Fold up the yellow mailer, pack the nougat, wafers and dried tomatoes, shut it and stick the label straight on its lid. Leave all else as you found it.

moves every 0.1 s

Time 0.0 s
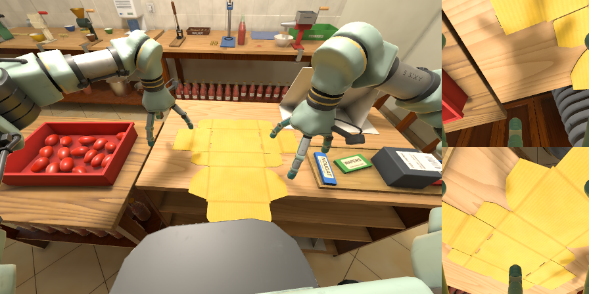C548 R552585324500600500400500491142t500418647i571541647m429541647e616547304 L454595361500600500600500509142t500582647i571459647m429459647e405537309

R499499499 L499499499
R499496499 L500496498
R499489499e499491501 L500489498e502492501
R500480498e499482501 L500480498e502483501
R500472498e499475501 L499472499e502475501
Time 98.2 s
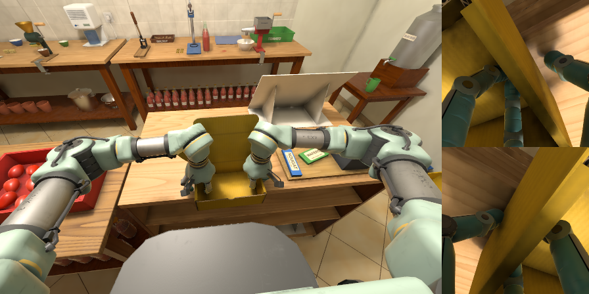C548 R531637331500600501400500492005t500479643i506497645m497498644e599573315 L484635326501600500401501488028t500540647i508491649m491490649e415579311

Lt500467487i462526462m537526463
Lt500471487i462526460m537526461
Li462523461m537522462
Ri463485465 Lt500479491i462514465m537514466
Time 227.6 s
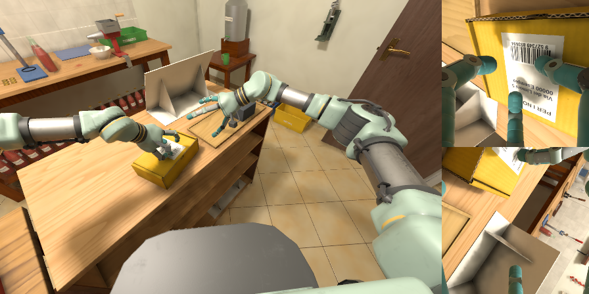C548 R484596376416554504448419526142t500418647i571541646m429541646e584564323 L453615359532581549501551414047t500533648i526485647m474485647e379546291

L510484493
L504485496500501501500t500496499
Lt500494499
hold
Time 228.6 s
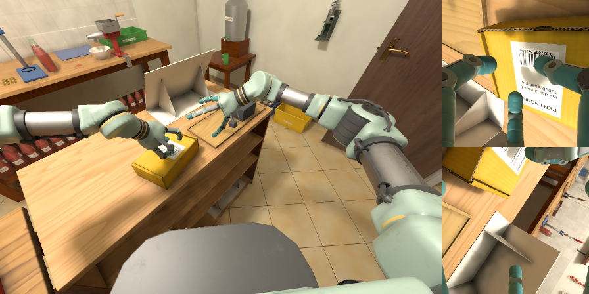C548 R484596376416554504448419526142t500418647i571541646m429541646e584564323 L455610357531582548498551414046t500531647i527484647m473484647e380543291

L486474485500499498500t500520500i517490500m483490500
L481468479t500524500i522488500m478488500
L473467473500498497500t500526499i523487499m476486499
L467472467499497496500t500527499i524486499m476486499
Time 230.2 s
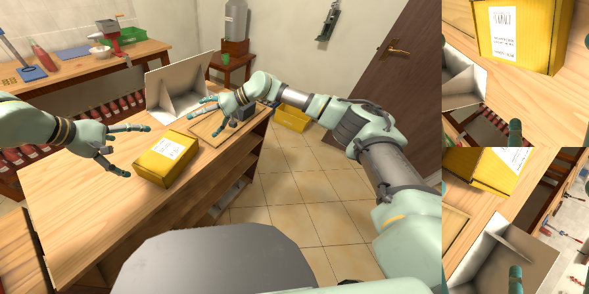C548 R484595376416555504448419526142t500418647i571541646m429541646e584564323 L431591334536580548509548413142t500582646i571459646m429459646e360540256

hold
hold
hold
hold
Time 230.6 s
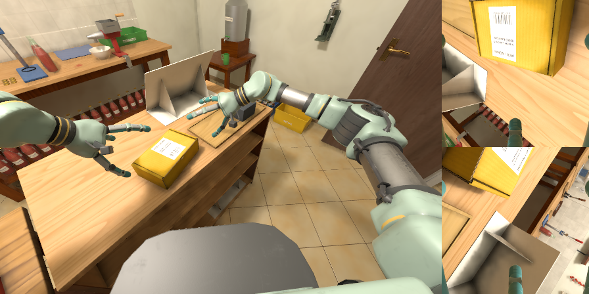C548 R484596376416555504448419526142t500418647i571541646m429541646e584564323 L431591335536580548509548413142t500582646i571459646m429459646e360540256

hold
hold
hold
hold
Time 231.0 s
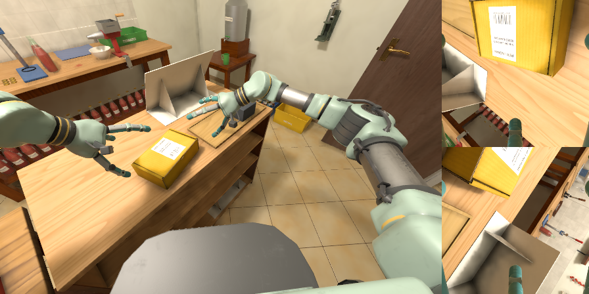C548 R484595376416555504448419526142t500418647i571541646m429541646e584564323 L431591335536580548509548413142t500582646i571459646m429459646e360540256

done
